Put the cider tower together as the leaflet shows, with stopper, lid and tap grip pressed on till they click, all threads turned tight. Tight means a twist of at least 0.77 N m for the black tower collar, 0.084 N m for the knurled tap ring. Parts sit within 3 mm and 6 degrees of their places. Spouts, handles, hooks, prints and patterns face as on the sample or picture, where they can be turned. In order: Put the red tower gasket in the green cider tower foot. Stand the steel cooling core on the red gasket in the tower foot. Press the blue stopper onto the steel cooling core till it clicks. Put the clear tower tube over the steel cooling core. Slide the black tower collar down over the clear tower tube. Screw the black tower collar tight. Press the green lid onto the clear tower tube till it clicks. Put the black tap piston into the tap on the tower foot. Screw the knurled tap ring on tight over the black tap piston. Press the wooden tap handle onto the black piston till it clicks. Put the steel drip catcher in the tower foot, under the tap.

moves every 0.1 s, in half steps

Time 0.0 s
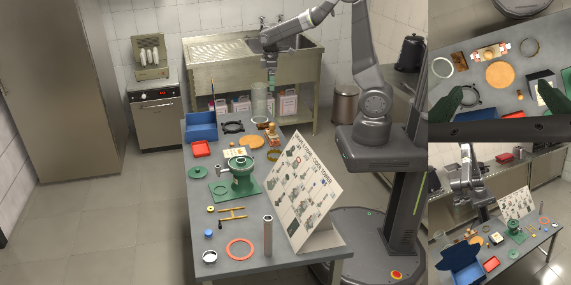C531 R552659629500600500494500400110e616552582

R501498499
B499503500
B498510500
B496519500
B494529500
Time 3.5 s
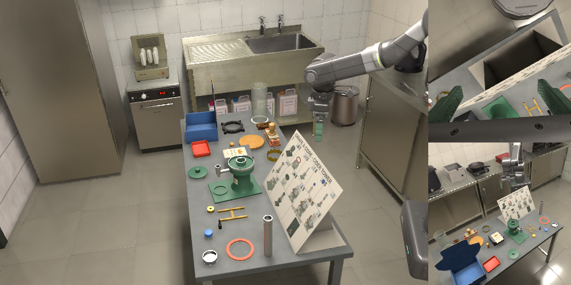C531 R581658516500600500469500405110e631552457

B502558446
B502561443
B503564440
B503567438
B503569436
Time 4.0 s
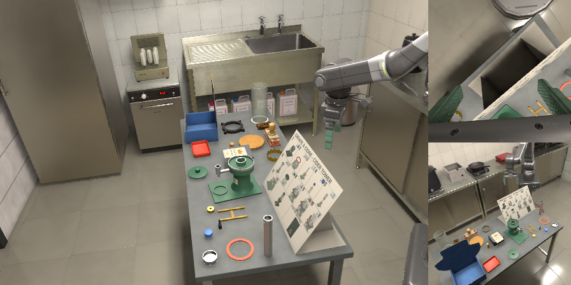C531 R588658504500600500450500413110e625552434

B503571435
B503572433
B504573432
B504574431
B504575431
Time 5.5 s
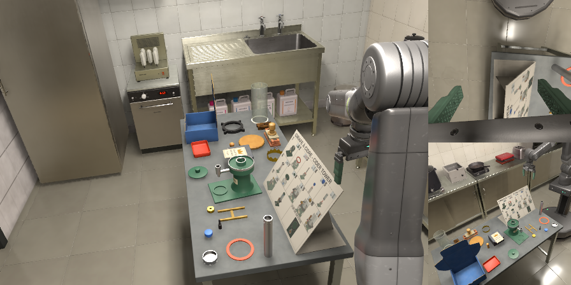C531 R590658450500600500404500473110e569552376

B502557447
B502554450
B501550454
B501546458
B501541461
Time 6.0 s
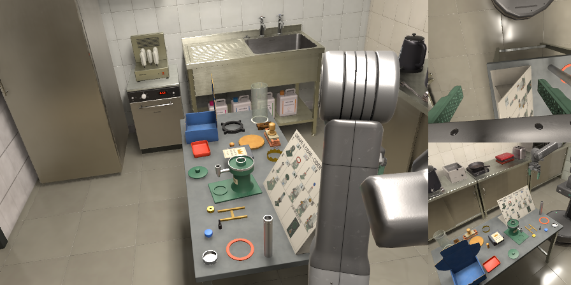C531 R584658439500600500400500490110e550552369

B501537465
B500533470
B500528474
B500523478
B500518483
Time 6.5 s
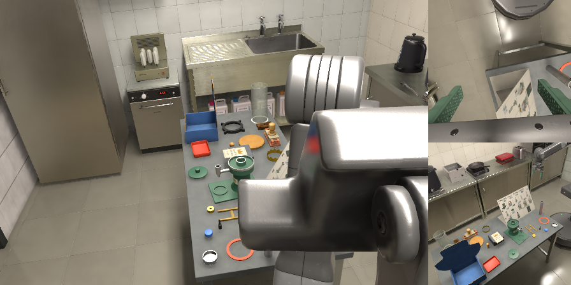C531 R580658433500600500400500500110e538552367

B500514488
B500509492
hold
B500503497
R501500499 B500507493
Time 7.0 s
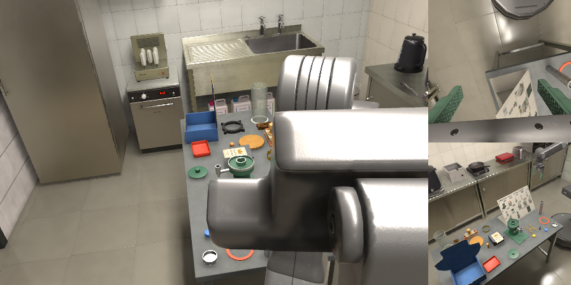C531 R580658432500600500400500502110e535552366

B500514486
B499520481
B499526475
B500531470
B500536465
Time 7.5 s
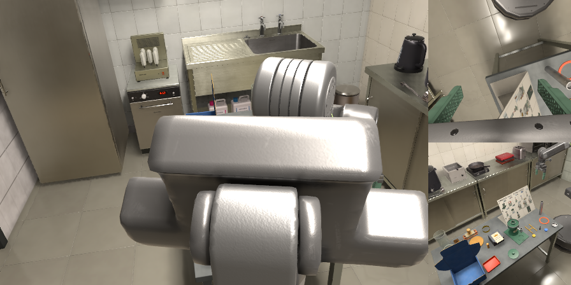C531 R577658427500600500401500510110e527552365

B500541460
B500545455
B500550451
B500554447
B501558443
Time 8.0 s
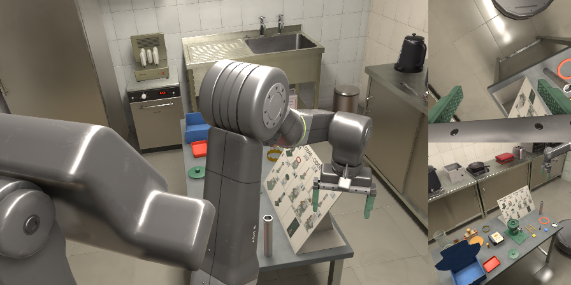C531 R569659418500600500404500527110e509552366

B501561440
B501564437
B502567434
B502569432
B502571430
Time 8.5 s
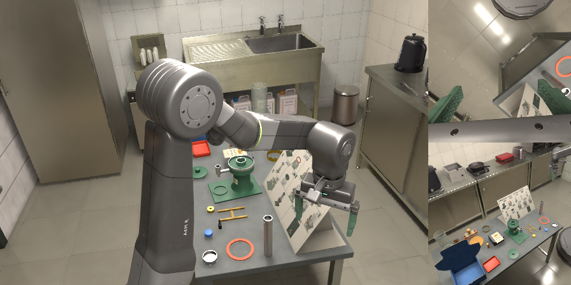C531 R556658407500600500413500550110e486552371

B502573429
B502574428
B502574428
B502574427
B502573427
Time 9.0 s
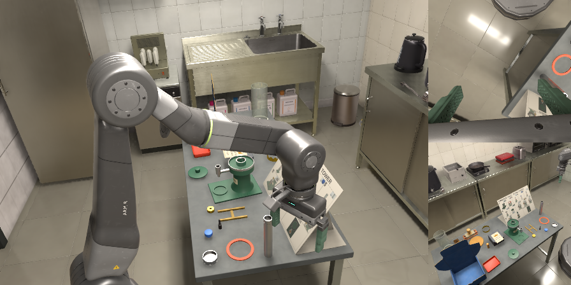C531 R539658400500600500430500571110e461552384

B502572428
B502571430
B501570432
B501568434
B501565436
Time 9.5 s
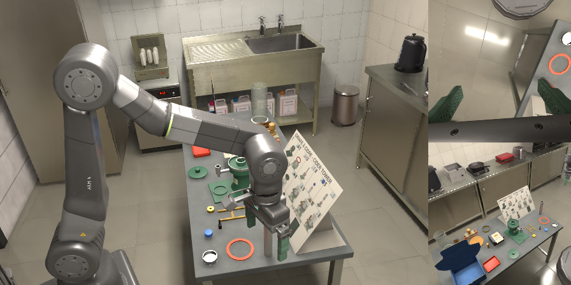C531 R519658397500600500453500588110e441552402

B501562439
B501558443
B501554446
B501551450
B500547454
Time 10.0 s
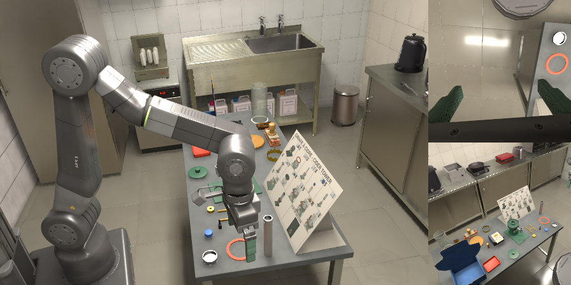C531 R505658399500600500472500596110e430552420

B499542459
B499536464
B500531469
B500526474
B500521480
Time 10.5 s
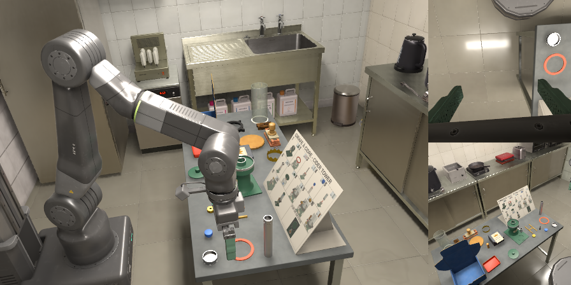C531 R497658401500600500483500599110e424552432

B500515486
B500509491
B500504496
B500505499
B501511500
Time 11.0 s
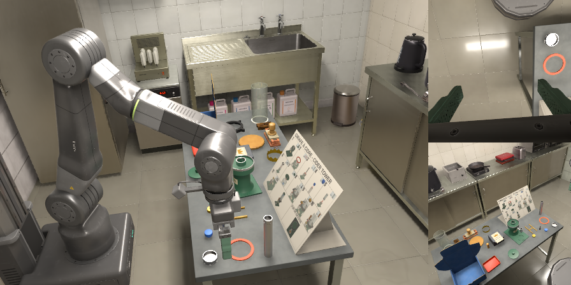C531 R495659402500600500486500599110e423552436

B502520500
B504529500
B505537500
B505544500
B506550500
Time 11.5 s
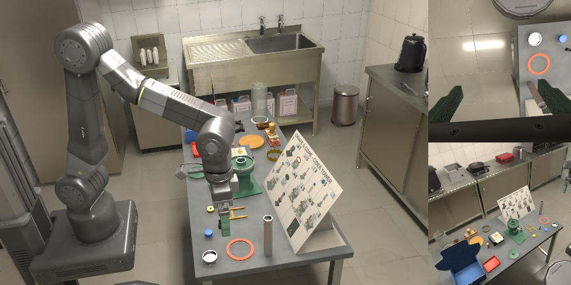C531 R495659419500600500486500599110e423552452

B507555500
B508560500
B508564500
B508567500
B508569500
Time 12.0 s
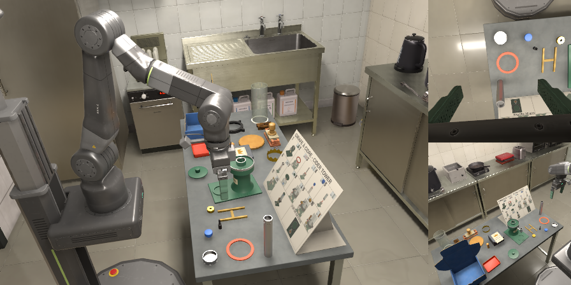C531 R495659452500600500486500599110e423552486

B509570500
B509570500
B508568500
B508566500
B508563500
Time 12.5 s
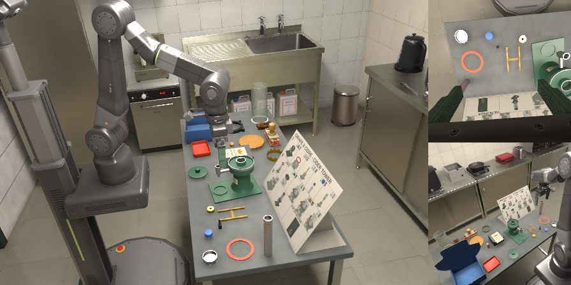C531 R494658493500600500486500599110e422552523

B508559500
B507554500
B506548500
B505541500
B504533500
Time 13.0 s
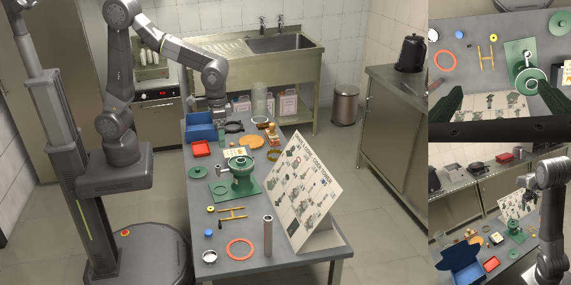C531 R494658520500600500486500599110e422552552

B503526500
B502518500
B501509500
hold
hold
